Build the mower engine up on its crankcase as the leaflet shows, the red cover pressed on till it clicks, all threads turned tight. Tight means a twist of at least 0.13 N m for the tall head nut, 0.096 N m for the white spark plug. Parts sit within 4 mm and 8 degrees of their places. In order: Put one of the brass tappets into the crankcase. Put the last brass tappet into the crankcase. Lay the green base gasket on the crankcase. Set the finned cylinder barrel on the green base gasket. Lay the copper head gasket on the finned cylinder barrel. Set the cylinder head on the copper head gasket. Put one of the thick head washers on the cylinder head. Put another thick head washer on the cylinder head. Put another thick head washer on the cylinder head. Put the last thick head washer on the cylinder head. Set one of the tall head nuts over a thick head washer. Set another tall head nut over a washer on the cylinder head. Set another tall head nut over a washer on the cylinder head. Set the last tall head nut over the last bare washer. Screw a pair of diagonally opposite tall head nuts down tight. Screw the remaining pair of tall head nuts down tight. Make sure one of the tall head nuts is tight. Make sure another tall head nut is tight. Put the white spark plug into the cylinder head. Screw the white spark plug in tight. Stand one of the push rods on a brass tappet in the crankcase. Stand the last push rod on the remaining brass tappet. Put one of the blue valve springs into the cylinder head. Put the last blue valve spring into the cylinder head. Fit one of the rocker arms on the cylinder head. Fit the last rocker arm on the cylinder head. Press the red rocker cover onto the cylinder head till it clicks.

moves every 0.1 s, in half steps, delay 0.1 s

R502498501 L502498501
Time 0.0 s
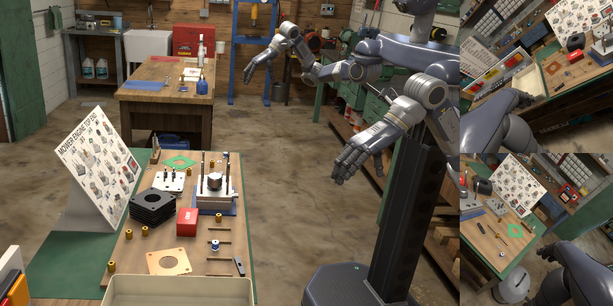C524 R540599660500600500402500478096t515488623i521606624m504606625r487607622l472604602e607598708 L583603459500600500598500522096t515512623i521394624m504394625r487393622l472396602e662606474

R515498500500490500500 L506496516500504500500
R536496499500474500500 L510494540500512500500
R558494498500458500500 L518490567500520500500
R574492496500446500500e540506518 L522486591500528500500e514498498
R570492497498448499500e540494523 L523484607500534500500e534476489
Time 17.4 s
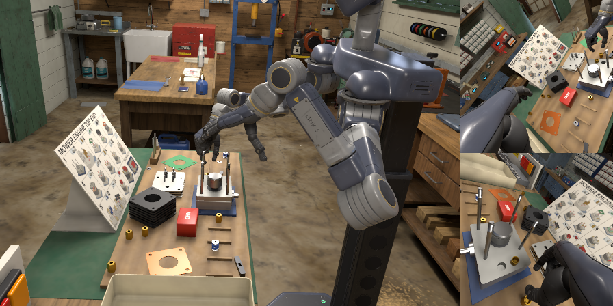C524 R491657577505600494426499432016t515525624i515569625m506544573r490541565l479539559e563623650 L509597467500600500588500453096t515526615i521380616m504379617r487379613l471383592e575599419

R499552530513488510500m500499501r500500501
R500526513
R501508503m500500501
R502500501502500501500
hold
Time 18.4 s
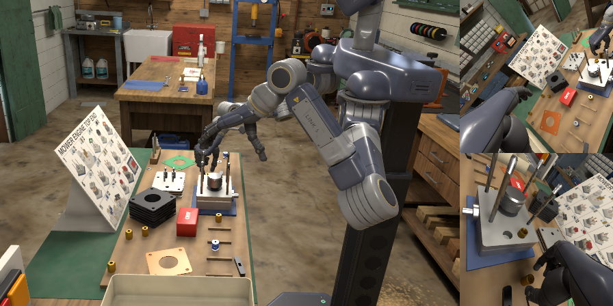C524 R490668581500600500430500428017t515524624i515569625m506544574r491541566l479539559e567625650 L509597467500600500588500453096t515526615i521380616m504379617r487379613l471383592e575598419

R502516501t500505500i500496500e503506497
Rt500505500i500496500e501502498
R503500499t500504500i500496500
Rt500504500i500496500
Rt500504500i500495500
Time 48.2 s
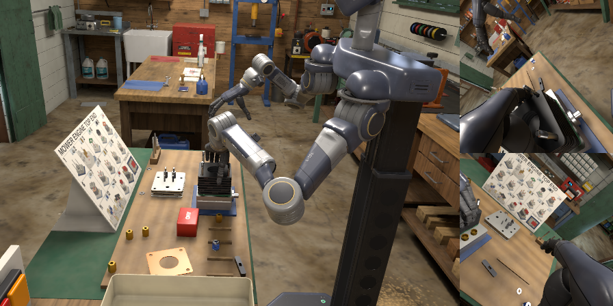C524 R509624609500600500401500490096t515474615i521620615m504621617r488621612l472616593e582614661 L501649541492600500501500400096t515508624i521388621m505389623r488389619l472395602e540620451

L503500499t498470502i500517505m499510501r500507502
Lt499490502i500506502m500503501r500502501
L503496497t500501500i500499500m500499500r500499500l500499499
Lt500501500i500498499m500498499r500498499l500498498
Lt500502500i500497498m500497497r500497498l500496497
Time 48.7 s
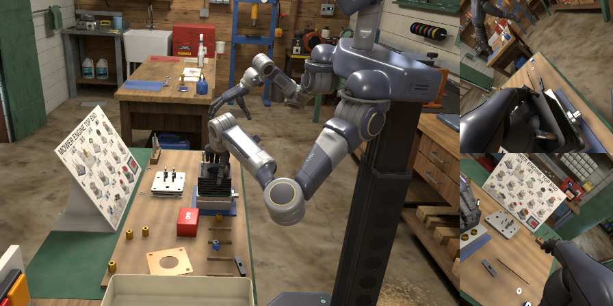C524 R509624609500600500401500490096t515474615i521620615m504621617r488621612l472616593e582614661 L501649541492600500501500400096t515512623i521386620m505388623r488388619l472397603e541620451

Lt500502500i500497497m500496497r500496497l500496498
L503494499t500511495i500488491m500489492r500490492l499487490
L503470499t500516490i500491494m500492495r500492494l499489491
L503444499t500511493i500497498m499497498r500497498l500493494
L503438499t498503497i500504503m499502502r500501502
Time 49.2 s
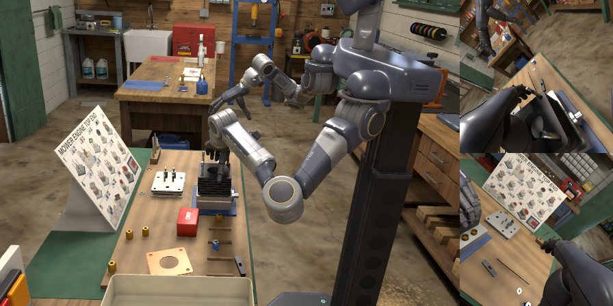C524 R509624609500600500401500490096t515474615i521620615m504621617r488621612l472616593e582614661 L501640540492600500501500400096t515527615i521377613m504379616r488379612l472384593e538617451

L503446499t500499500i500505504r500502502
L503468499
hold
L503498499
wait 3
L501500498
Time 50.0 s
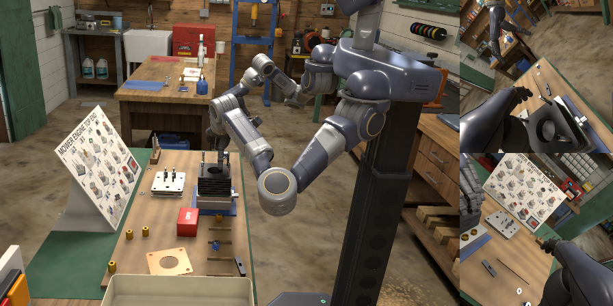C524 R509624609500600500401500490096t515474615i521620615m504621617r488621612l472616593e582614661 L501635541492600500501500400096t515526615i521381616m504380617r488380614l472384593e536614452

hold
L501500498
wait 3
Lt500498501i499502501m500508502r500502500
Lt503495504i497506504m500532501r499519504l500508506
Lt502491506i495510506m501564480r500561493l503540514
Lt502490506i496511506m502562460r502572466l506569495
Lt499492504m503535463r502550452l506563463
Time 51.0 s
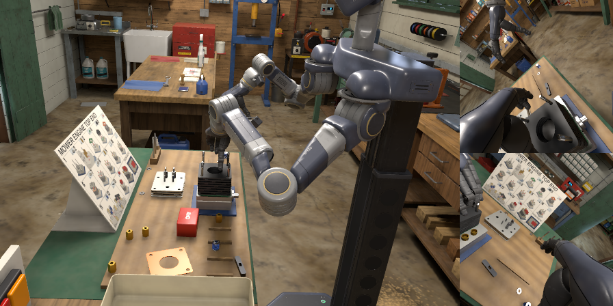C524 R509624609500600500401500490096t515474615i521620615m504621617r488621612l472616593e582614661 L501635541492600500501500400084t517517621i516390622m505445598r488443604l475429605e536614452

Lt498495502m501511478r502517463l503531457
Lm500503491l501505475
Ll500500491
L502496496t500498501i500501501r500500498l501500496
L496486485500494500500t500499500i499501500l501500498e501490489
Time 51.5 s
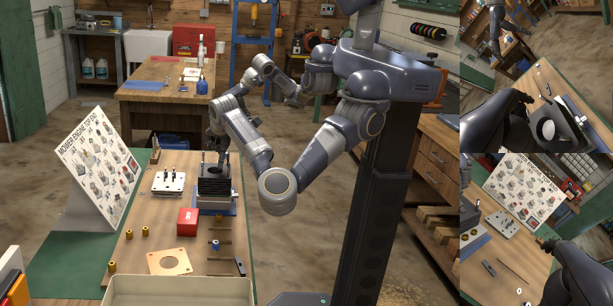C524 R509624609500600500401500490096t515474615i521620615m504621617r488621612l472616593e582614661 L501635540492600500501500400071t515512623i516395624m506457575r490460567l478461560e536614452

L488474473500486500500t500497501i499503501e502482481
L478474452501474498500
L467480432501462498500t500496501i500501500
L462486423501458498500t500490502i500507502m500500499r500500499l500500499
L464492424501460498500t500496500i500503500r500499500
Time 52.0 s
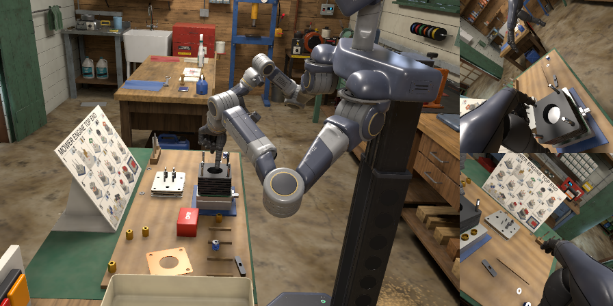C524 R509624609500600500401500490096t515474615i521620615m504621617r488621612l472616593e582614661 L493629526493600499528501404062t515505625i515401626m506457574r490460566l479461560e541612444

L464510429501462498500t500494501i500508501e532504473
L465526433501464498500t500483502i501519502m501500497r500500497l500500498
L466540434501464498500t500498499i500496498m500500501r500501500l500500501
L468546435500464500500i500492497r500500501
L468548435500464500500t499506498i499490497
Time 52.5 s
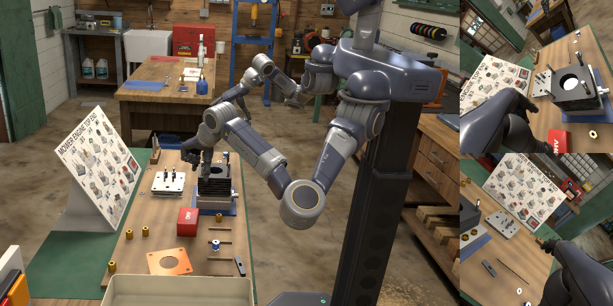C524 R509624609500600500401500490096t515474615i521620615m504621617r488621612l472616593e582614661 L483637507496600498560501420049t516497625i515410628m506457574r490460566l478461560e551617438

L468550435500464500500t500496500i500498499m500500499r500499500l501500500
L469550438503466499500t501477500i501516501m500500497r500500497l501500498e532522497
L467550437503466499500t500497498i500501499m500499500r500501500l500501500e527520499
L467550437500464500500t500501494i500502493m500500501r500500501e523520504
L467550437500464500500t500498498i500500499m501500500r500499500l500500499e519520506
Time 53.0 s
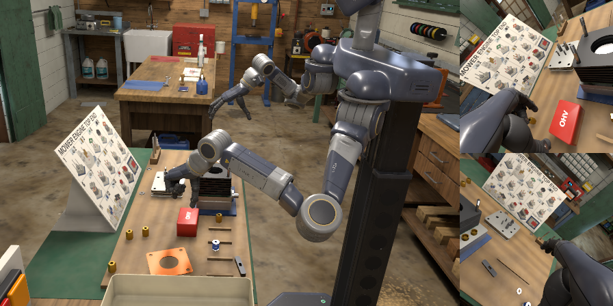C524 R509624609500600500401500490096t515474615i521620615m504621617r488621612l472616593e582614661 L474650491498600499582501442038t516488624i515415626m506456573r490460565l479461559e559623438

L467550437502466501500t499503497i499497498m500500501r500500501l501500500e516518507
L468550435502466501500t499502494i499502492
L468550435500464500500i500501492m500500501r500500501l500500501
L467550437500464500500t500497491i500503492
L470548440500466500500t501495491i501504492
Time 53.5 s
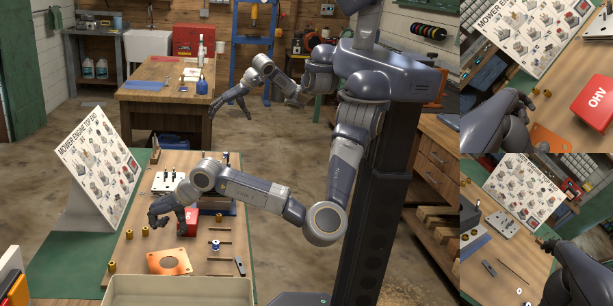C524 R509624609500600500401500490096t515474615i521620615m504621617r488621612l472616593e582614661 L464665474499600499596501473039t515490616i515416616m506456574r490460566l479461560e562628441

L473544444500468500500t501494492i501504492
L481538460502478501500i501504495
L488530477502488501500t500493499i500506499m500500498r500500498l500500499
L496514489t500499500i500501500m500500499r500500499l501500500
L501502498497498501500m500500501
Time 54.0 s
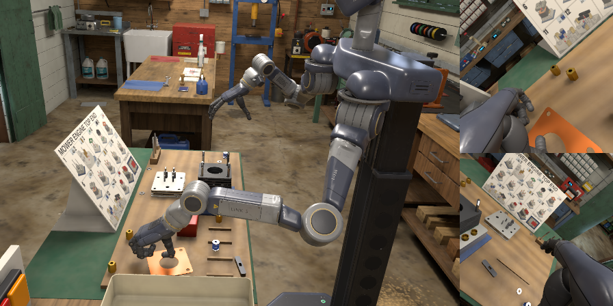C524 R509624609500600500401500490096t515474615i521620615m504621617r488621612l472616593e582614661 L458676462500600501600500494026t516481607i516425608m506456573r490460565l478461559e561630443

Lm500500501r500500501
L504498502500500500500
hold
hold
hold
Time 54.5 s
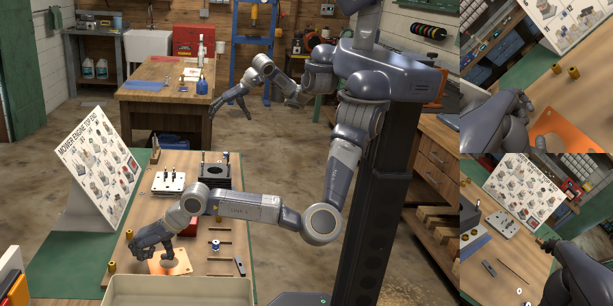C524 R509624609500600500401500490096t515474615i521620615m504621617r488621612l472616593e582614661 L459676463500600500600500494028t516483607i516423608m506456574r490460566l479461560e561630443

hold
L502498501
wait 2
L502516501e498498499
L502530501
L503522499
hold
Lt499501500
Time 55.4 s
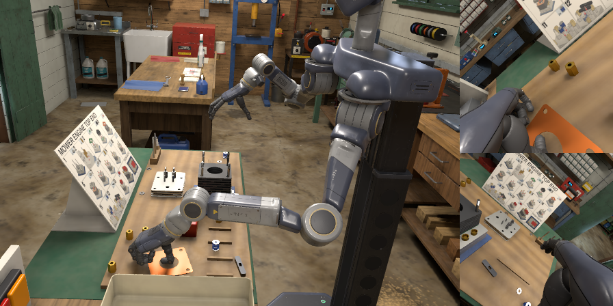C524 R510624609500600500401500490096t515474615i521620615m504621617r488621612l472616593e582614661 L458679463499600500600501494028t516483607i516423607m506456574r490460566l479461560e561630444

hold
Lt500501500
hold
Lt501497500i501504500
L504504502t501496500i501505500
L504502502t501495500
Li500505500
Li500505500
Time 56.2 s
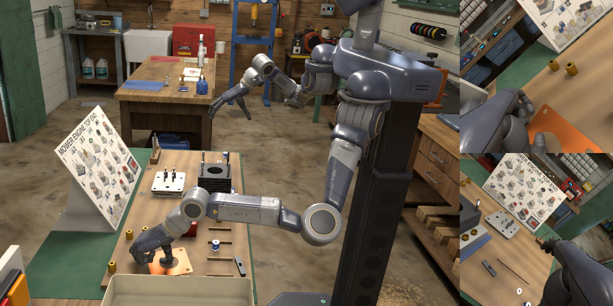C524 R509624609500600500401500490096t515474615i521620615m504621617r488621612l472616593e582614661 L458679463499600500600501494021t517478606i517428607m506456574r490460566l479461560e561630444

L503500499t500499500
Lt500499500i500504501
Lt500496500i500504501
Li500504500
Lt500500499i500501500
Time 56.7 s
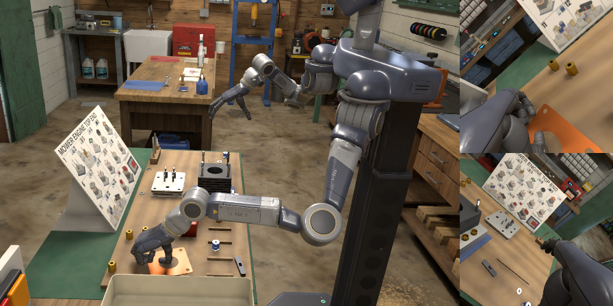C524 R509624609500600500401500490096t515474615i521620615m504621617r488621612l472616593e582614661 L458679463500600500600501494016t517476607i517434608m506457574r490460566l479461560e561630444

Lt500495498i501505498m500500498r500500499l500500499
Lt501490497i502510496m500500497r500500497l500500497
Lt501487496i502513494m500500497
Lm500500497r500500497l501500497
Lt501486495i503514494m500500497r500500497l501499497
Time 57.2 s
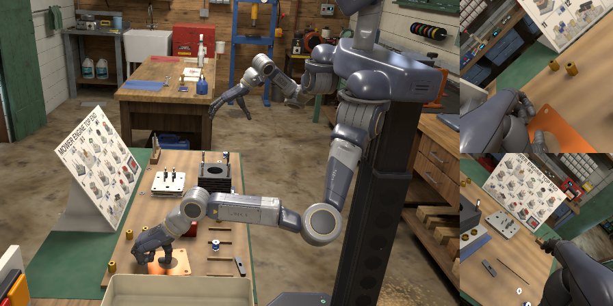C524 R509624609500600500401500490096t515474615i521620615m504621617r488621612l472616593e582614661 L459679463500600500600500494015t517475607i517434608m506456571r490460563l479461557e561630444

Lm500500497r500500497
L503498503m500500497r500500497l500500498
L506474511500502500500m500500497r500500497l500500498
L510446526t501489495i501512494m500500497l500500498
L519420550500504500500t502490495i501510495m500500497r500499498l500499498
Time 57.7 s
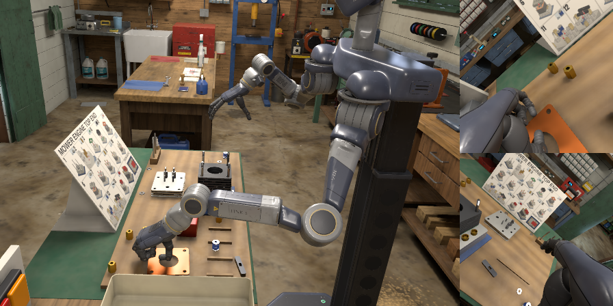C524 R509624609500600500401500490096t515474615i521620615m504621617r488621612l472616593e582614661 L460672467500600500600500493014t516474608i518435608m506456565r490460558l479460552e561630443

L527408572500506500500t502491496i501508496e484484491
L531410587500506500500t502490495i502510495m500499498r499499499l500499499e477480494
L534416595500508500500t502489495i502511495r499499499l500499499e467480500
L534420599501508498500t501487494i502512494e457478507
L534420599501508498500t501486493r500499499e449474512
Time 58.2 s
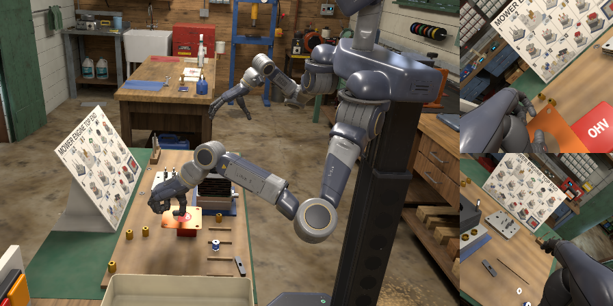C524 R509624609500600500401500490096t515474615i521620615m504621617r488621612l472616593e582614661 L469648492499600500599501487014t517474608i517435608m506455563r490458556l478459551e555626443

L534420599500508500500r500498499e442468517
L537422598498508499500e434462525
L538426601501508498500e430460534
L538434605501508498500e430460543
L539460612500510500500e437470557
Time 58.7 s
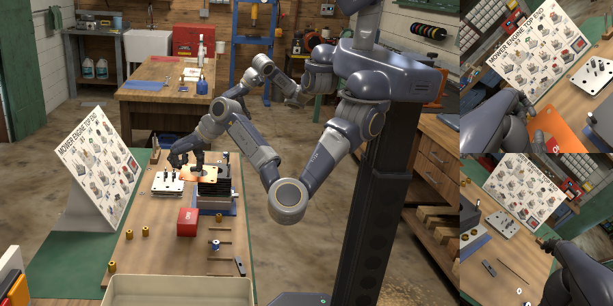C524 R509624609500600500401500490096t515474615i521620615m504621617r488621612l472616593e582614661 L478630517500600500598500480014t516474608i517435608m506455563r490457556l478459551e537616451

L540488615500510500500e446482565
L539506608499508497500e454490567
L534516590496508494500e464492565
L521520560
L512520532499502497500
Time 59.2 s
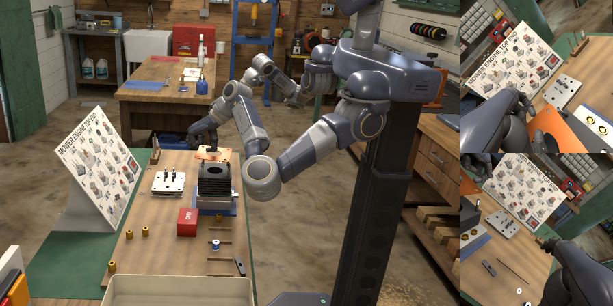C524 R509624609500600500401500490096t515474615i521620615m504621617r488621612l472616593e582614661 L487632544502600498596498473014t516474608i517435608m506455563r490457556l478459551e527613467

L508512510500502500500
hold
hold
hold
hold
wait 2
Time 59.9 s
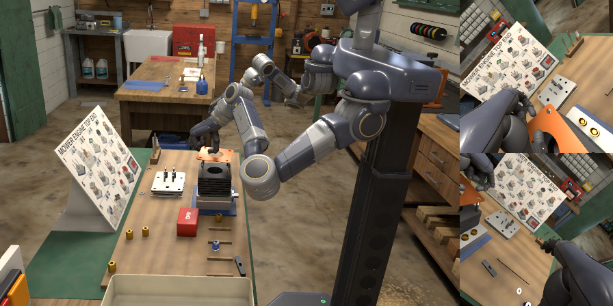C524 R509624609500600500401500490096t515474615i521620615m504621617r488621612l472616593e582614661 L487633545502600497596497472014t516474608i517435608m506455563r490457556l478459551e527614468

L502500496
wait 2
L503498499
hold
L503498497501494498500
L502500495503486499500
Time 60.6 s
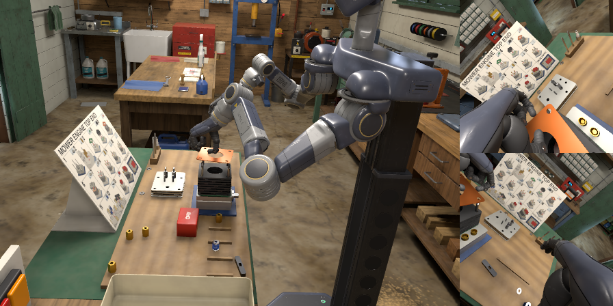C524 R509624609500600500401500490096t515474615i521620615m504621617r488621612l472616593e582614661 L487633545502600498596497474014t516474608i517435608m506455563r490457556l478459551e527614469

L503502493503482499500
L503502493503484499500
L502502495502488501500
hold
hold
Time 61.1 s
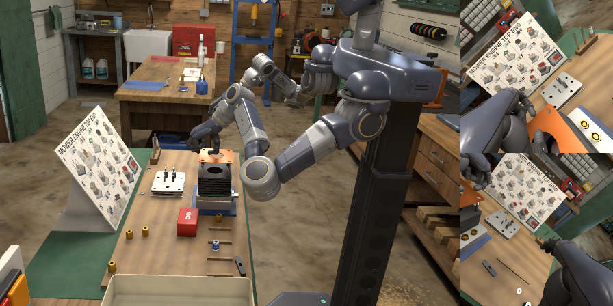C524 R509624609500600500401500490096t515474615i521620615m504621617r488621612l472616593e582614661 L487634544503600500599497486014t516474608i517435608m506455563r490457556l478459551e527615470

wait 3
Lt503486493i502512495
hold
hold
L503500497
L503506497
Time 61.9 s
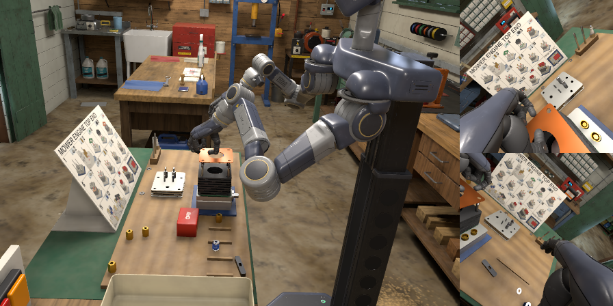C524 R509624609500600500401500490096t515474615i521620615m504621617r488621612l472616593e582614661 L488634544503600500599497486014t518473607i517435608m506455563r490457556l478459551e527615470

L501510498
L501510498
L503510497501500498500
L503510497
L501508498
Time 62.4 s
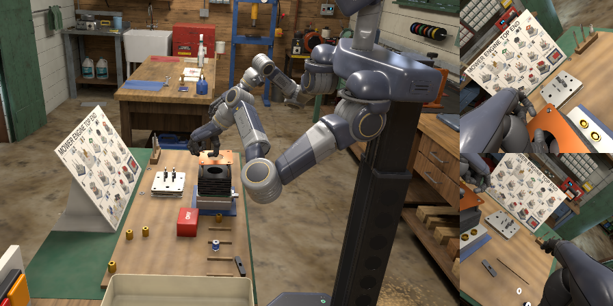C524 R509624609500600500401500490096t515474615i521620615m504621617r488621612l472616593e582614661 L488637544503600500599497486013t518473607i517434609m506455563r490457556l478459551e528617469

L501504498t502488494i503514492
hold
hold
L503502499t501493496i502510495
L503514499t500496498i501507497l500499500
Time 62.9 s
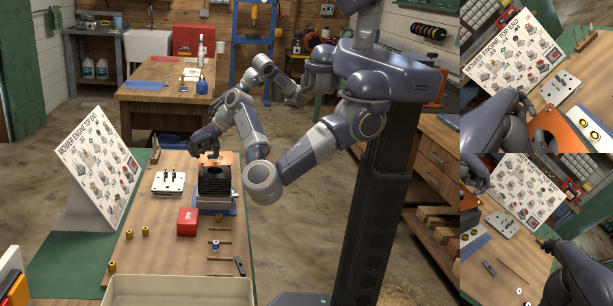C524 R509624609500600500401500490096t515474615i521620615m504621617r488621612l472616593e582614661 L487638544503600500599497486013t518473606i518434609m506455563r490457556l478459551e529618469

L503526499e508508493
L503534499i501507496
L503536499
L503522497
Lt501496498i501505498
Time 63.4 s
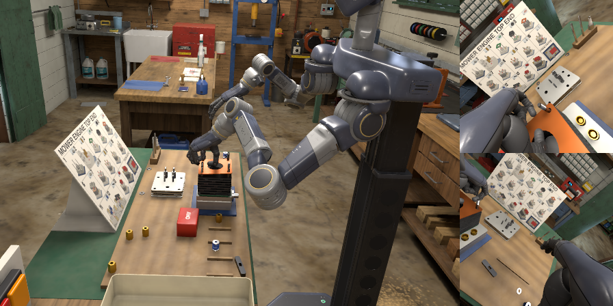C524 R509624609500600500401500490096t515474615i521620615m504621617r488621612l472616593e582614661 L488647544503600500599497486014t517473607i517435608m506455563r490457556l478458551e532621468

Lt500499499i500502500
L501496498t500501500i500499500
Lt500502500i500497500
Lt499508501i499491500m500501503r500502502l500502502
Lt499506500m500501507r500501504l500501503
